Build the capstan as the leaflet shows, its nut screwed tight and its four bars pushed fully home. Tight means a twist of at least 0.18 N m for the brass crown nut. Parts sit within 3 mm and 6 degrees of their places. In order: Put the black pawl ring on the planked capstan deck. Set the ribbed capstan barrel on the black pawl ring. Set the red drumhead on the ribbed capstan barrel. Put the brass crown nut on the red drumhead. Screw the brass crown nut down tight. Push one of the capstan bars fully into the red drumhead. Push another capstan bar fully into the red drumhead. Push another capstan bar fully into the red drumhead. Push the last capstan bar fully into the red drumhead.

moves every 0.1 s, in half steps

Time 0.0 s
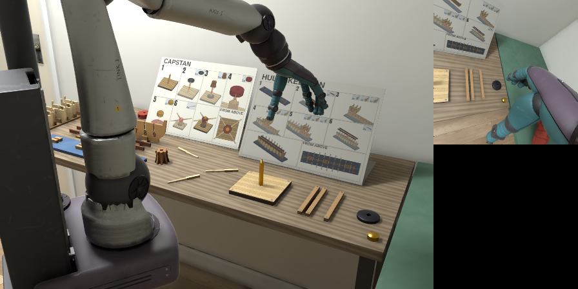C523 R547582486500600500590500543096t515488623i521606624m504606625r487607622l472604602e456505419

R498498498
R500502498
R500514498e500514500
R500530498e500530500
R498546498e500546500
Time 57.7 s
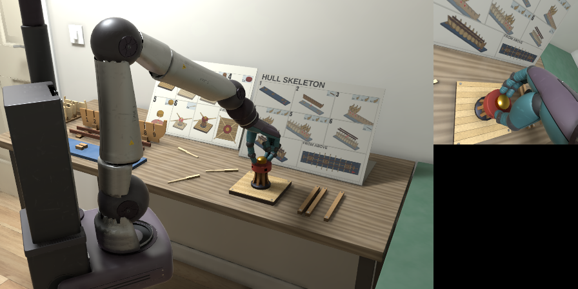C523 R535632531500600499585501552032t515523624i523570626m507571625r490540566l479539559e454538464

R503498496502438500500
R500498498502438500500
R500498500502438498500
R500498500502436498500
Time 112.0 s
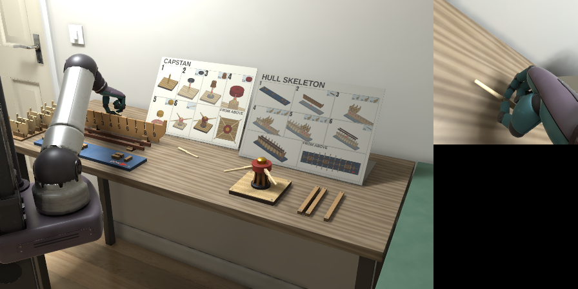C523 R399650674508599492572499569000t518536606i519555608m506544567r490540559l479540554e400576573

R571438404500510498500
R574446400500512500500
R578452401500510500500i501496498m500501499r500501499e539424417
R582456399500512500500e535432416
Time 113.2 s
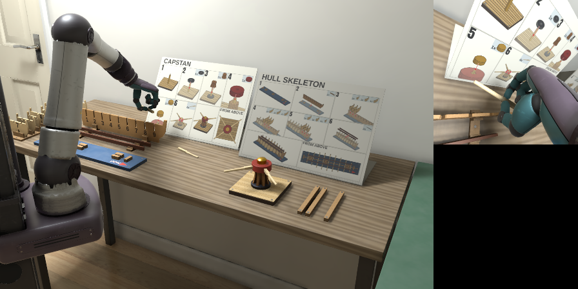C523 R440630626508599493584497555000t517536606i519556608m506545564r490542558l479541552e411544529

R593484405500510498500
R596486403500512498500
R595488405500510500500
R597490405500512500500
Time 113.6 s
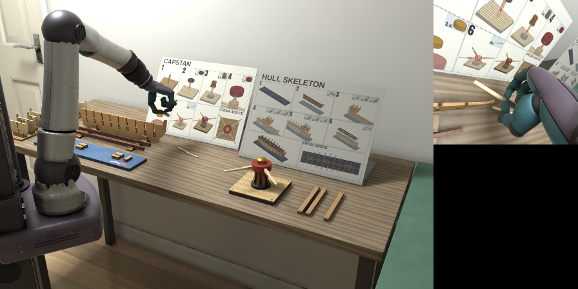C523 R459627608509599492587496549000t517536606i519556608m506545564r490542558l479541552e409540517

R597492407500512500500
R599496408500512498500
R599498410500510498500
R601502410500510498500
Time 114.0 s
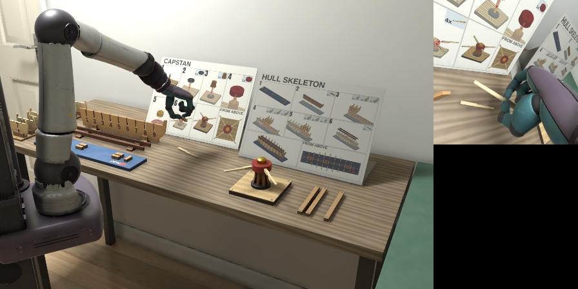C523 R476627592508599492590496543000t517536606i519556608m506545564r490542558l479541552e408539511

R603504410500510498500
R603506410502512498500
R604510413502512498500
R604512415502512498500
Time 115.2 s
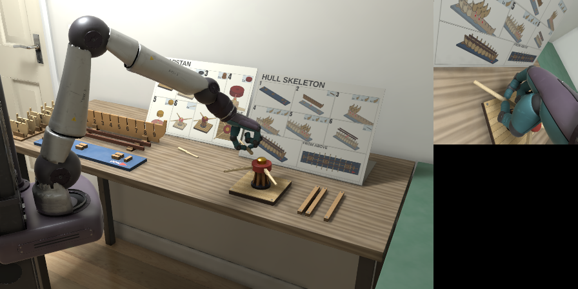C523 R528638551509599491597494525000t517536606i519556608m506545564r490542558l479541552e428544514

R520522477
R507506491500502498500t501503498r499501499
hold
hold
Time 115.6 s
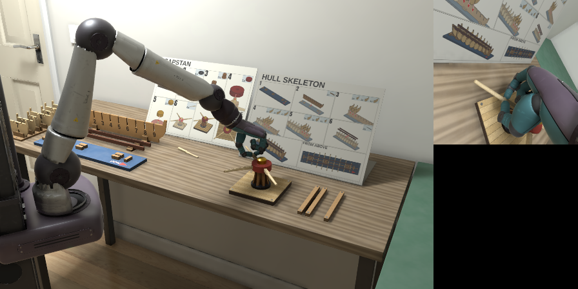C523 R531641548509599491597493523000t517536606i519555608m506545564r490542557l479541552e430545515

R498500500
hold
R496500497502498500500
R494498497502494502500
R495498493502494502500
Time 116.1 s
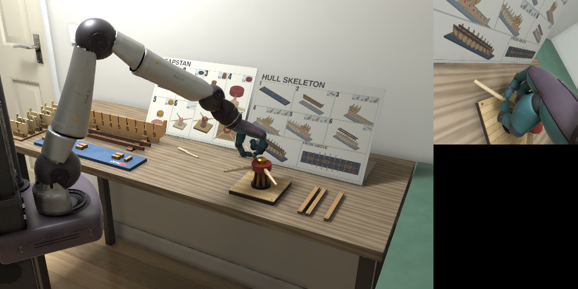C523 R531641548509599492597493524000t518536606i519555608m506545564r490542557l479541552e430545514

R498498488
R503500482502498502500
R506500477
R506500471
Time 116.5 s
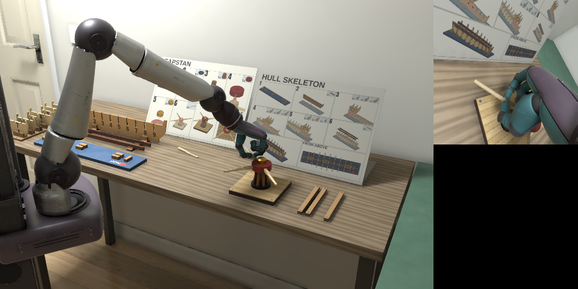C523 R531641546508599492596494526000t518536606i519555608m506545564r490542557l479541552e431545511

R507498467500500500500
R506498471500502500500
R507498483500506500500
R503498494t501503499i500497498
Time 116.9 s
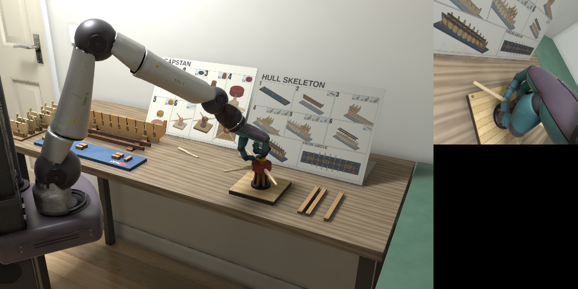C523 R532641542508599492597494525000t518536606i519555608m506545564r490542557l479541552e431545510

Rt501502500i500498499m500500501r500500501l500500501
Rm500499502r500499502
Rm500499503l500499502
Rr500500502
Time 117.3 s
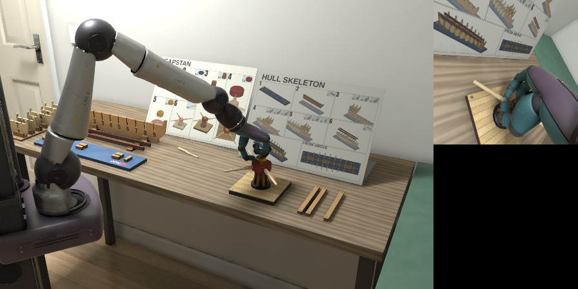C523 R532641542508599492597494523000t518536607i519556608m506544567r490541559l478540554e431545510

hold
R500500500t500501499i500499499
Rt500500499i500499500m500500499r500500499l500501499
R500502500t500498500i500502500
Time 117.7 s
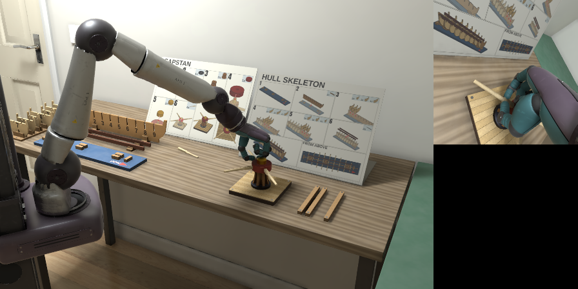C523 R533641542507599492597494523000t518535606i519556608m506544567r490542559l478541554e431545510

Rt500496501i499504500
Rt500493501i499508500m500500502r500499501l500500501
Rt500496500r500500502
Rm500500506r500500502l501498503
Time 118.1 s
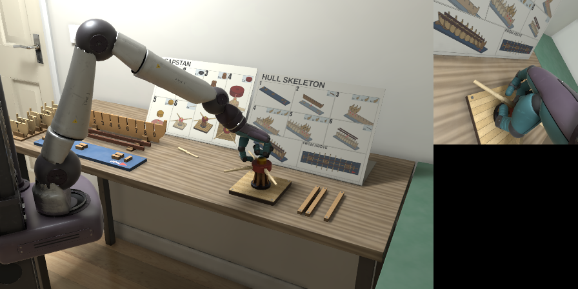C523 R533641542508599492597494523009t518530607i518563608m506544568r490541560l478541554e432545510

Ri500501500m500500505r500500502l501498503
R491486505m500500504r500500502l501499504
R479462517498494500500m500500502r500500502l501500502
R458450538496488499500r500500502l501500502
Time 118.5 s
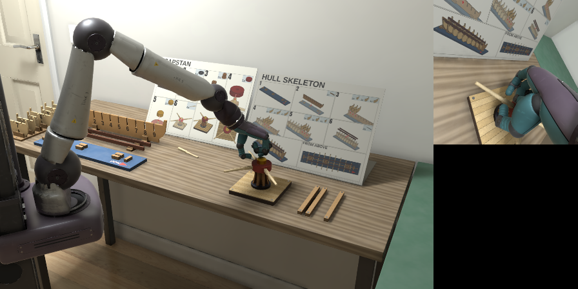C523 R531638544508599492597494525009t518530607i518564608m506543574r490541563l479539558e430544510

R432456561494482499500r500500502l500500501
R413478580492478501500l500500501
R403492591492476501500r500499501
R403504593492476501500r500499501
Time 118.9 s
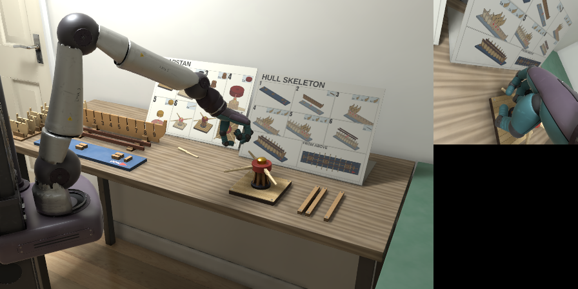C523 R517634557509599488593496537009t518530607i518564608m506543574r490541565l479539559e421542511

R401510592494476499500
R401518592494476499500r500500501
R401524590494474499500e486498510
R403530591492474499500
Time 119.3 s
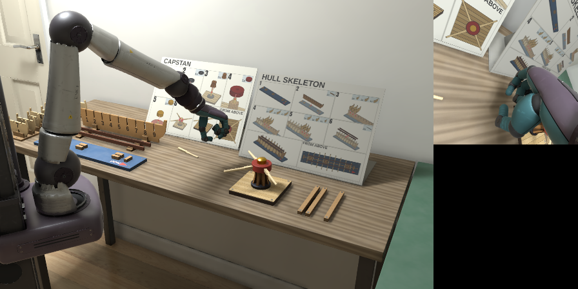C523 R500637573512598486586497550009t518530607i518564608m506543574r490540566l479539560e416541513

R406534589492474499500
R406540587492476499500
R406546585492476499500
R413552578494476499500
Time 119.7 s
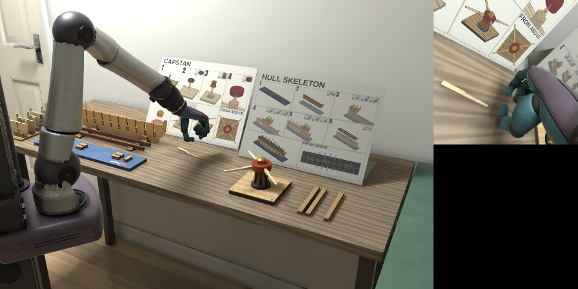C523 R484645588515597483578499563009t518530607i518564608m506543574r490540566l479539560e416541518

R425556568494476497500
R446546548496480497500
R470526526
hold
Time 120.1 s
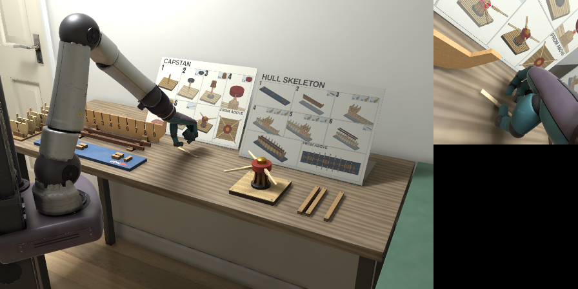C523 R476652597518597482571500571009t518530607i518564608m506543574r490540566l479539560e417543525

R498500500
hold
hold
R498518498
R499536496
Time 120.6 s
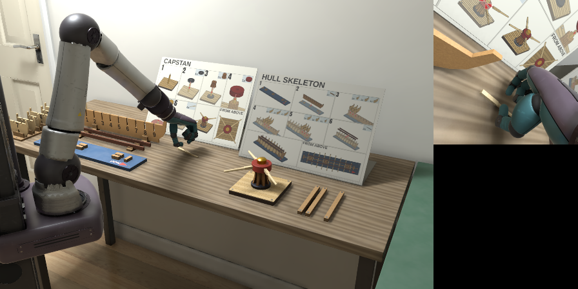C523 R476653597518597482571500571009t518530607i518564608m506543574r490540566l479539560e417544525

R499546496
R498538498
R500522498
hold
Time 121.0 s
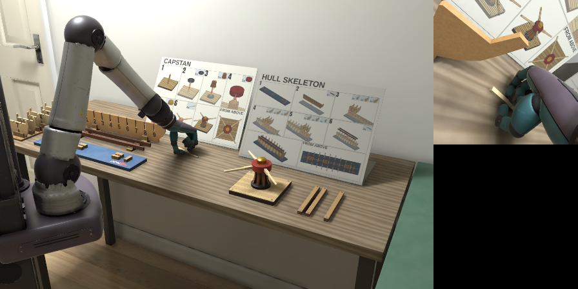C523 R476659597518597482571500571009t518530607i518564607m506543574r490540566l479539560e419545530

hold
hold
Rt500505500i501496501
hold
Ri501496501
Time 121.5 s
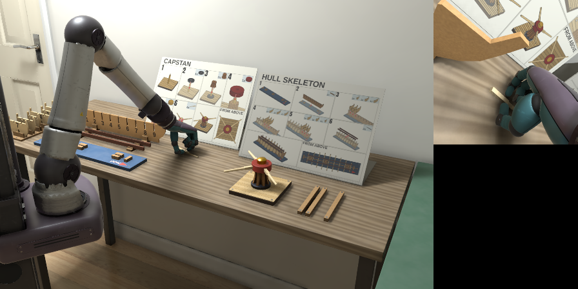C523 R476659597518597482571499571004t518533606i519561607m506543574r490540566l479539560e419546530

Ri500496501
Rt500501500i500496501
Rt500497500i500495500
Ri500495500
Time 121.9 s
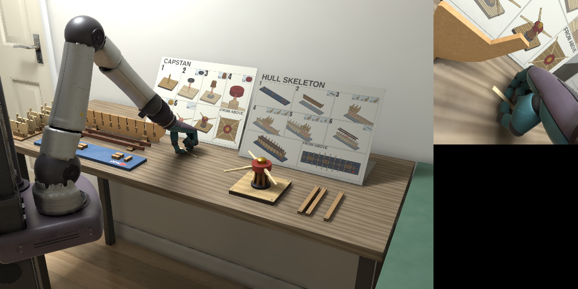C523 R476659597518597483571499571001t518534606i519557607m506543574r490540566l479539560e419546530

hold
Ri501496501
Rt500501499i500499500
Rt500504499i500498499m500500498r500500498l500500498
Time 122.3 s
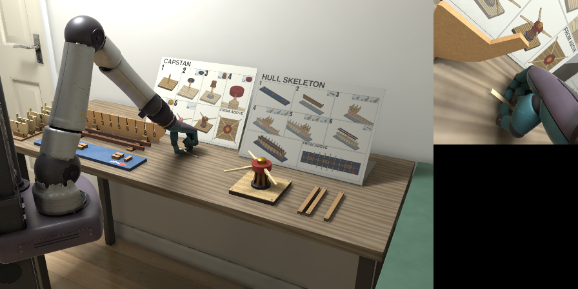C523 R476659597518597483571499571001t518532606i519553607m506543574r490540566l479539560e419546530

Rt500505498m500500497r500500497l501500497
R499496496t500504499i500498499m500500497r500500497
R499486496i500497499m500500497r500500497l501501497
R507466491500494500500m500500497r500500497
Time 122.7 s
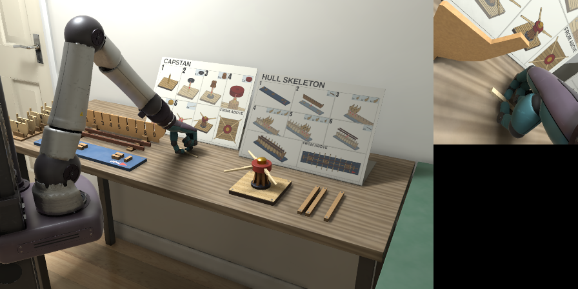C523 R476659597518597482571500571000t518535606i519554607m507543570r490540563l479539556e419545530

R521440481500482498500t500501500m500500497r500500497l500500498
R539426468500474498500r500501498l500501498
R555428456500470498500l500501499
R569436448502472498500i500498499r500501500
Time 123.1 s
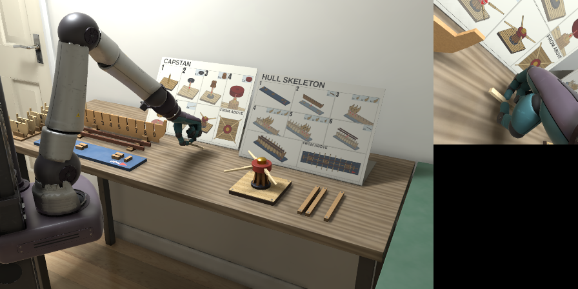C523 R481649593521597484562499579000t518534606i519554608m507543567r490541560l479541554e418542519

R577446443502472498500l500500501
R582452438502472498500e533500428
R589456433502470498500e541506429
R596460428502468498500e547512428
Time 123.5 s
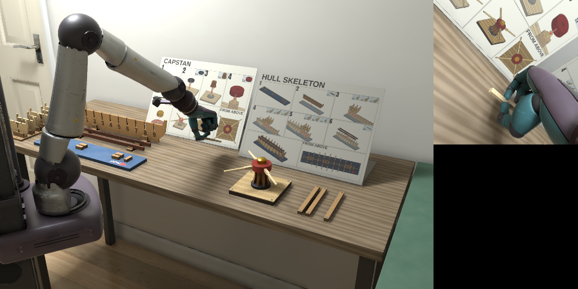C523 R495640583524597489548498588000t518534607i519554608m507543567r490541560l478541554e423542507

R600464424502466498500e560520422
R605470421502466498500
R608472417502464498500t500502499i501497499
R610478415502464498500t500503498i501496498l500500499
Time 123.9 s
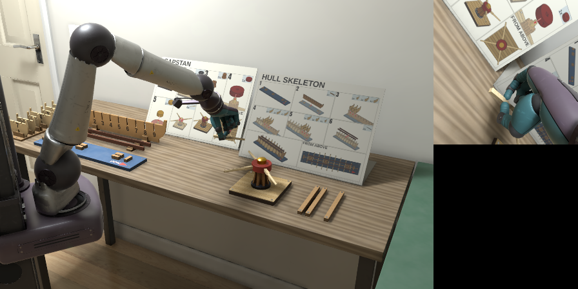C523 R513635570526596495529497596000t518534606i519554608m507543567r490541560l478541555e435546493

R610484414502464498500i501495498m500501499r500501499
R610490415502466498500t500504499m500501498r500501498
R610496414502466498500l500500499
R610502415502466500500m500500498
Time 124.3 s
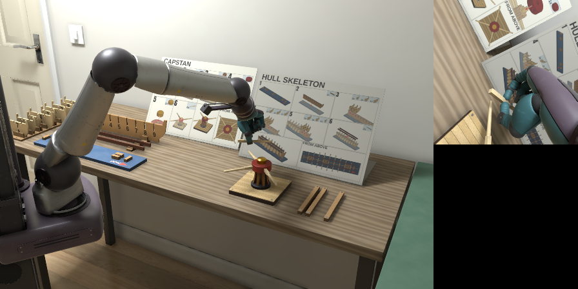C523 R532632556527596502509495600000t517534607i519553608m507544566r490542559l478541553e450558479

R608512413502466500500t501504498r499500499
R604522415502466500500
R587534422502468498500
R558544438502468498500
